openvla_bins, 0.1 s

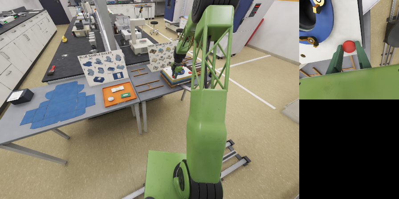R 245 -224 1003, -1 65 76, 39 70 -60, 34. Base. Head 5 49. Camera 704, 0 -66 -75

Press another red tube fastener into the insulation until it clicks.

128 128 128 128 128 128 120 128 128 128 128 128
